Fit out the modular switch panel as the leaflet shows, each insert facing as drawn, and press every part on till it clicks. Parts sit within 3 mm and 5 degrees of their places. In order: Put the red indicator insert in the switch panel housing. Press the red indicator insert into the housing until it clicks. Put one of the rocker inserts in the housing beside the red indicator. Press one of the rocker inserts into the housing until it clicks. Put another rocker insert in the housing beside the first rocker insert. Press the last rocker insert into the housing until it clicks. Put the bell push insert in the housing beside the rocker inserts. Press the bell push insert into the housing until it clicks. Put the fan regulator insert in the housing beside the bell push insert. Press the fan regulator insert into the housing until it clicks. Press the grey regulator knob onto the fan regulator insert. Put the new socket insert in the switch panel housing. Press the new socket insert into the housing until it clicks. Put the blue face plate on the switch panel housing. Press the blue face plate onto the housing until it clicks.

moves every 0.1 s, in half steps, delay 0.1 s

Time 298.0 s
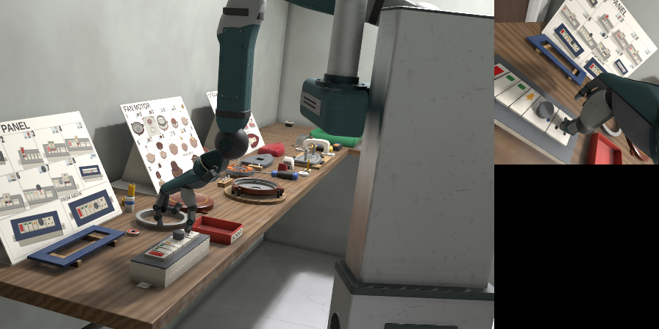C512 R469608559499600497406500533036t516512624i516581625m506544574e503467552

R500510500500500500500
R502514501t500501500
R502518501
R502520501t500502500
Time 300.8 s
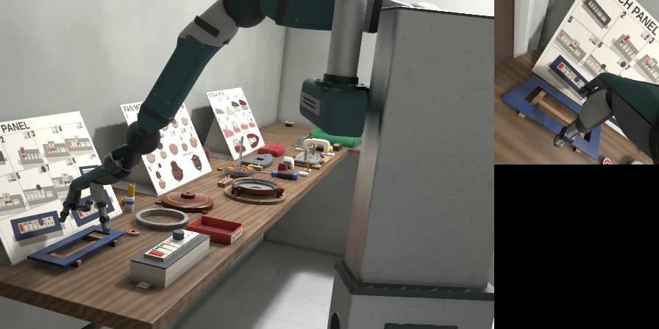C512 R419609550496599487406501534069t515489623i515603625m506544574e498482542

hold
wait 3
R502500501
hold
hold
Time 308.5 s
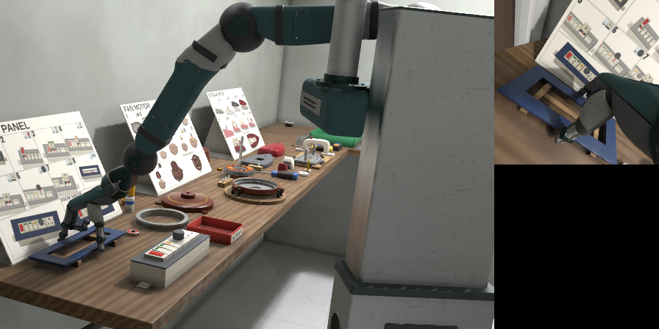C512 R418619549495599487406500534062t515493624i516597626m506544574e498495542

Rt501521503i500485502
Rt500521502i500481502m500500497
Rt500521501i500480502m500500497
Rm500500497
Rm500500497
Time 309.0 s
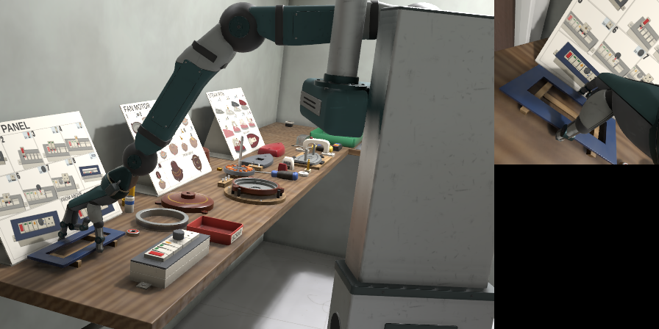C512 R418619549495599487406500534058t515497625i515597626m506544570e498495542

Rm500500497
R500486500
R500462500i501481502m500500497
R500432500
R500410500m500500497
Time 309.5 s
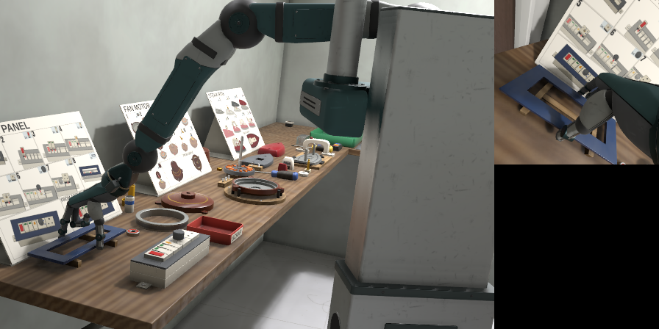C512 R418616549495599487406500534058t515497625i515597626m506544566e498491542

R511404499
R529414496
R555440491m500501499
R581470487
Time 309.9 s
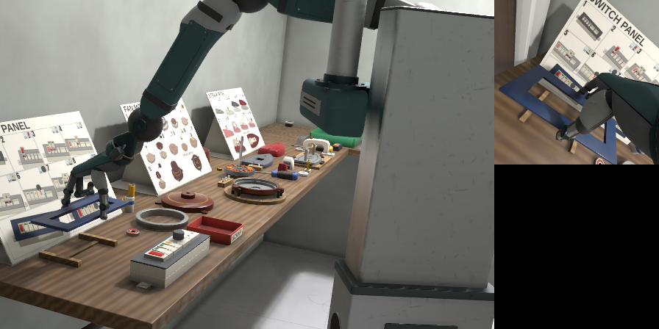C512 R421598549495599487406499534058t515497625i515597626m506544563e499473541

R599492484
R605500484
R606502482
R606502482
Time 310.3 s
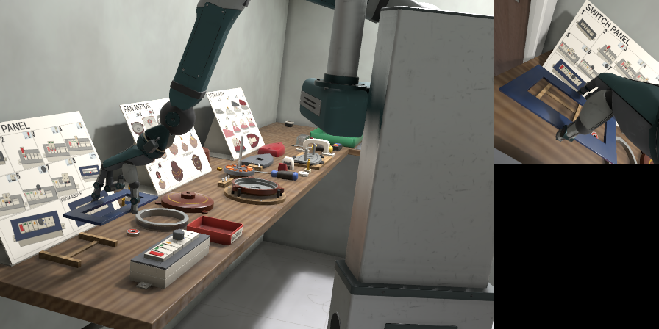C512 R439594546495599487406499534059t515497625i515597626m506545563e503461541

R605500484500498497500
R607502485
R591516488
R566546490
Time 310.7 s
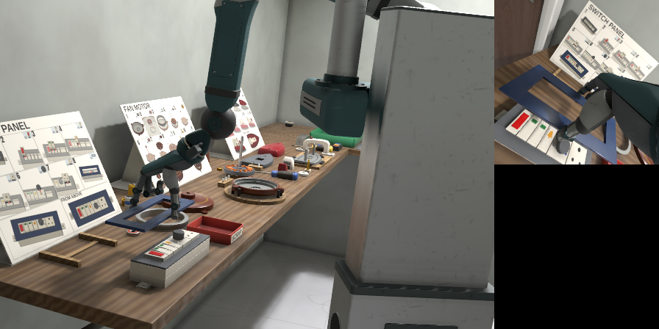C512 R462594542495599488406500533059t515497625i515597626m506545563e505455541

R536562494
R514560496
R504540498500500500500
R503518500
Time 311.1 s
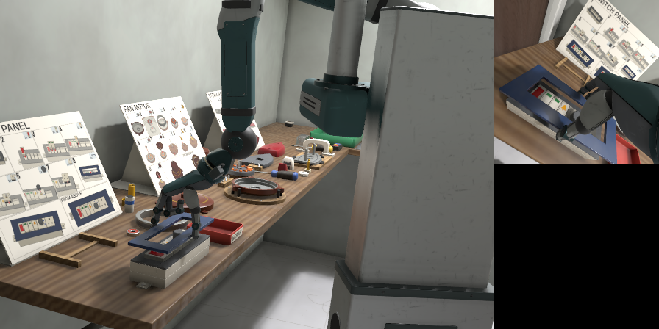C512 R471605541496599488406500533059t515497625i515597626m506545563e501465541

hold
hold
hold
R498504499
R498508499499502502500
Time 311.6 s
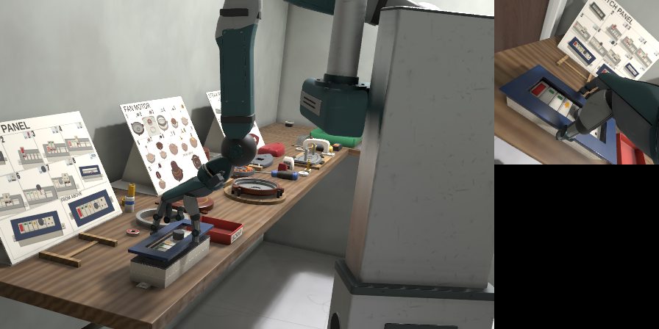C512 R471607541496599488406500533059t515497625i515597626m506545563e501467542

R500510500
R500510500
R500510500
R500508500
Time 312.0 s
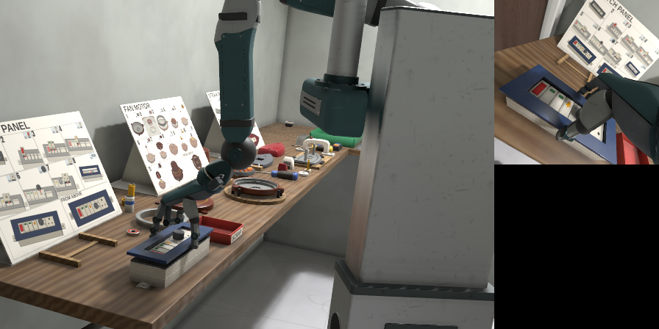C512 R471609541495599487406500534059t515497625i515597626m506545563e500469542

R500508500
R500510500
hold
hold
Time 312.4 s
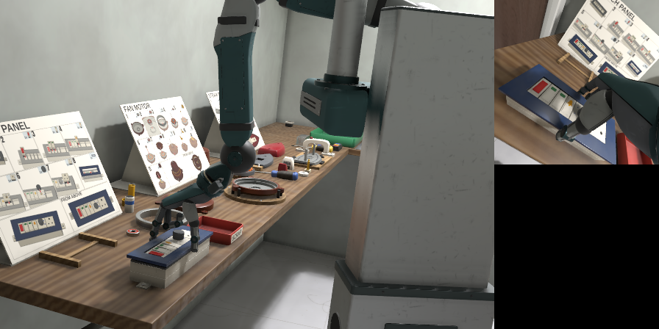C512 R471611541495599487406500534059t515497625i515596626m506545563e500472542

hold
Rt500516502i500486502
Rt500505501i500495501
Rt500499500i500501500
Rt500497500i500503500
Rt500496500i500503499
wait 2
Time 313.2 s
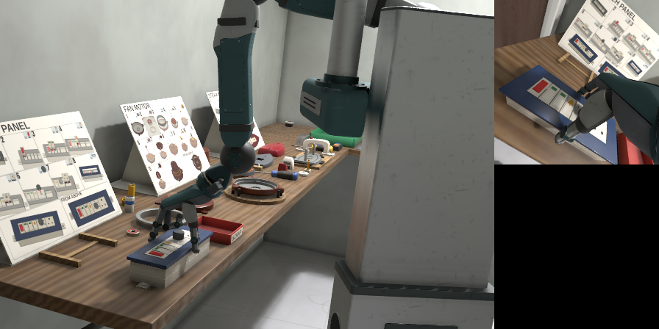C512 R471611541495599487406500534065t514492624i515599626m506545563e499472542

Ri500503499
R502498501i500504499
R502482501
R500466500i500504499
R501472498t500499500i500501500m500499504
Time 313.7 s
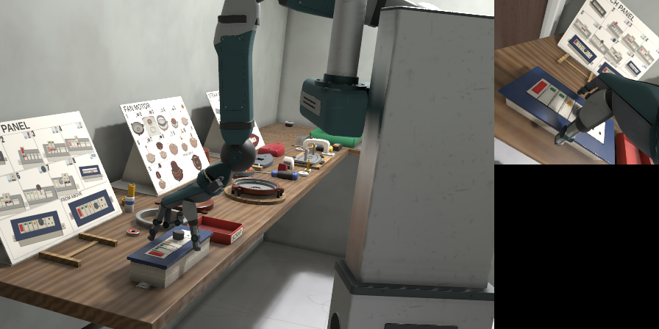C512 R471609541495599487406500534067t514491624i515601625m506545563e500470542

R501490498i500501500m500499506
Rt501499500m500500506
Rt501507501i500494501m500500508
R500500500t501513501i500488501
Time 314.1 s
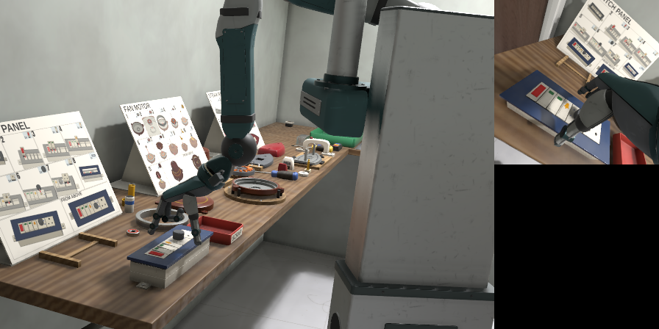C512 R471607541495599487406500534068t515490624i515601625m506544569e501467541

hold
hold
Rt500505499i500495499
Rt499500500i500499500
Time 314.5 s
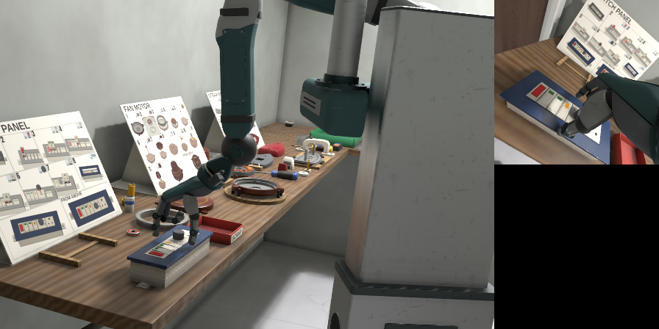C512 R471607541495599487406500534047t516504625i515589626m506544574e501467541

Rt500517499i501483499m500500498
Rt500502499i500498499m500500501
Rt500500499i500501499m500500501
Rt500495500
hold
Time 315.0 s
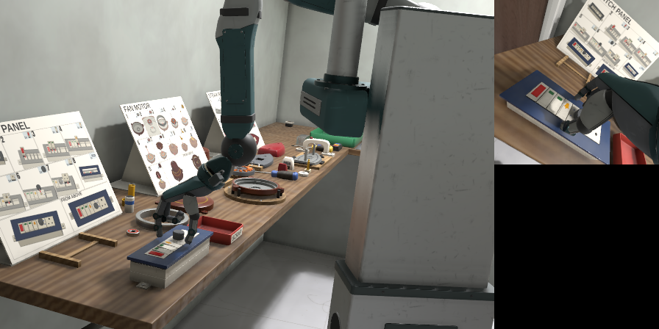C512 R471607541495599487406500534038t515510624i515582625m506544574e501467541

hold
hold
R500504500
R500510500
R502514501
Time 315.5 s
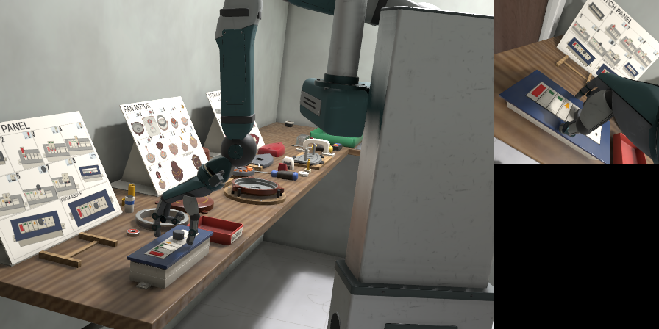C512 R471607541495599487406500534041t515508625i515585625m506544575e501467541

R502514501
R503516500
R503520500
R503520500
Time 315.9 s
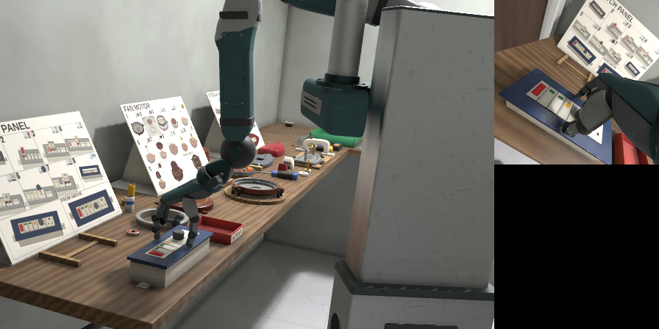C512 R471609541495599487406500534042t515508625i515585625m506544575e500469542

R504518501t500498500i500502501
R503510500i500503501
R503500500t499497500i500503500
R501492498
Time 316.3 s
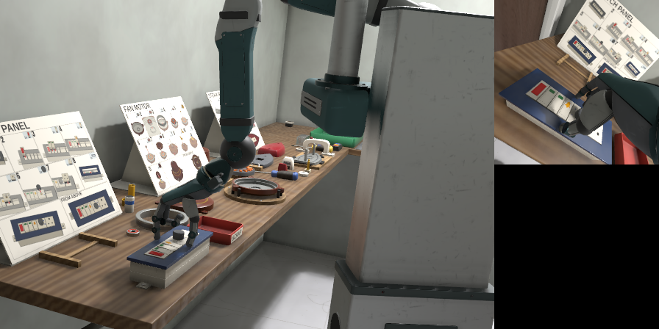C512 R471608541496599487406500534042t515508624i515586626m506544575e500469542

R501486498t499497500
R503488500t500499500
Rt501500500
Ri500499500
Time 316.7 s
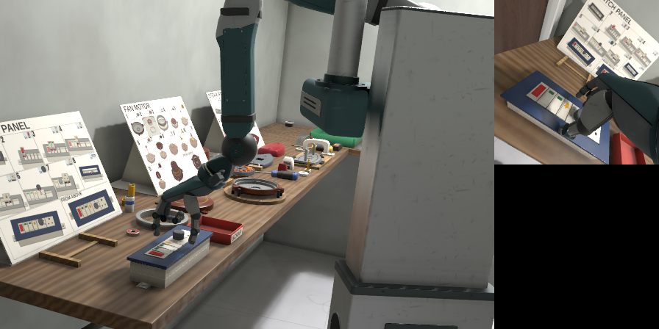C512 R471607541495599487406500534046t515505624i515588625m506544575e501467541

Rt500501500
R500494500t500494500i500506500
R500470500t500483499i500516499
R503444500i500516499
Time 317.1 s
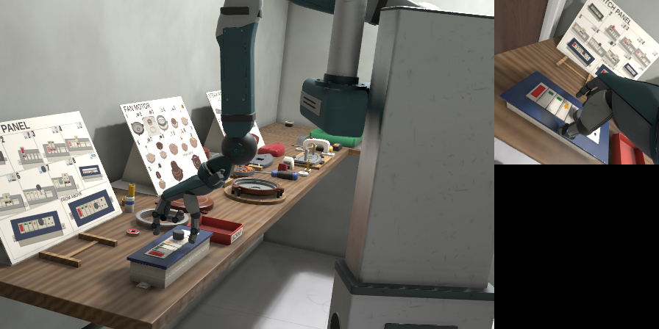C512 R471606541495599487406500534051t515502625i515592625m506544575e501467541

R518424497i500510498
R535412496i500503499
R555412494t500499500
R566418493
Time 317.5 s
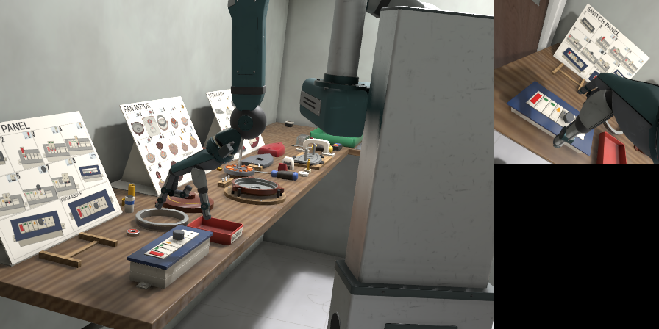C512 R475589540495599487406499534070t515488623i515603625m506544575e506452541

R562436492498502499500
R546454495
R525476498
R508492499
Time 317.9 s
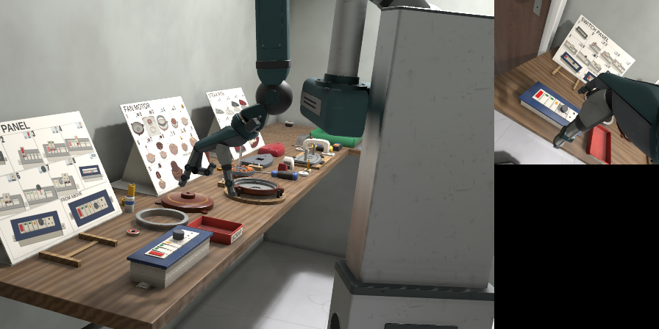C512 R487577539495599487406500535071t515488623i515603625m506544575e515438540

hold
hold
hold
hold
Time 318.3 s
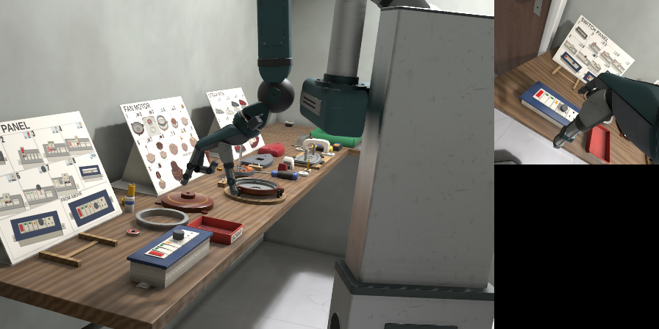C512 R487577539495599487406500535071t515488623i515603625m506544575e516437540

hold
hold
hold
hold
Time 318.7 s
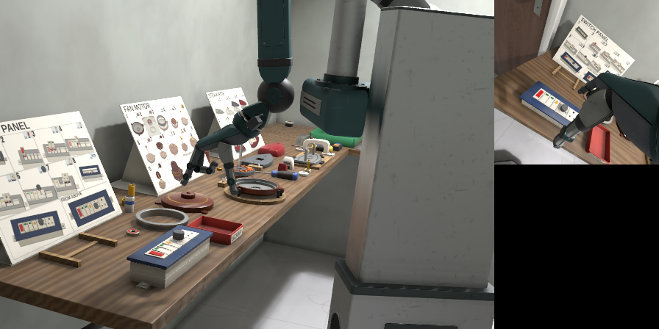C512 R487577539495599487406500535071t515488623i515603625m506544575e516437540

hold
hold
hold
hold
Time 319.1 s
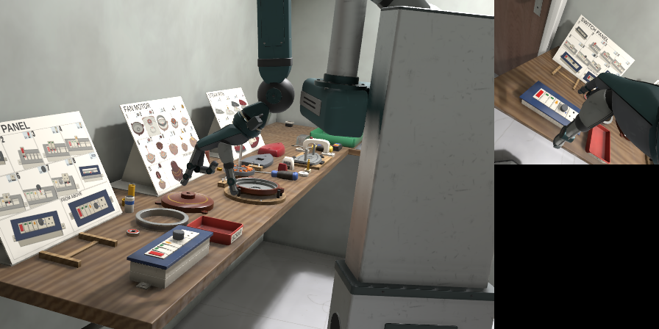C512 R487577539495599487406500535071t515488623i515603625m506544575e516437540

done
